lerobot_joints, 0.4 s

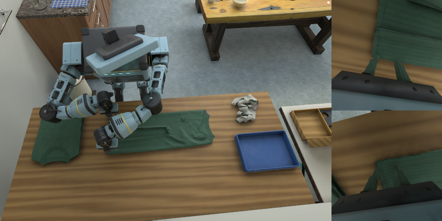R joints 101 29 -82 135 78 -100 102, 318 -88 50, 0 0 -100, -3 100 0, 44. L joints 119 -6 -97 60 94 -84 65, 545 -82 54, -1 1 -100, 3 100 0, 44. Torso joints 372. Base. Camera 936 199 1172, -49 5 -87, 9 100 1
{"right_j1.pos": 101.1, "right_j2.pos": 29.4, "right_j3.pos": -82.1, "right_j4.pos": 135.1, "right_j5.pos": 77.8, "right_j6.pos": -100.4, "right_j7.pos": 101.8, "right_grip.pos": 40, "left_j1.pos": 119.1, "left_j2.pos": -6.4, "left_j3.pos": -97.4, "left_j4.pos": 60.2, "left_j5.pos": 93.7, "left_j6.pos": -83.9, "left_j7.pos": 64.6, "left_grip.pos": 40, "t1.pos": 371.7, "forward.pos": 0.0, "left.pos": 0.0, "turn_left.pos": 0.0}

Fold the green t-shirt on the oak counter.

{"right_j1.pos": 100.7, "right_j2.pos": 29.5, "right_j3.pos": -82.3, "right_j4.pos": 135.4, "right_j5.pos": 76.8, "right_j6.pos": -100.1, "right_j7.pos": 103.0, "right_grip.pos": 40, "left_j1.pos": 118.0, "left_j2.pos": -9.1, "left_j3.pos": -97.6, "left_j4.pos": 56.6, "left_j5.pos": 93.0, "left_j6.pos": -83.5, "left_j7.pos": 65.4, "left_grip.pos": 40, "t1.pos": 371.8, "forward.pos": 0.2, "left.pos": -0.1, "turn_left.pos": 0.0}
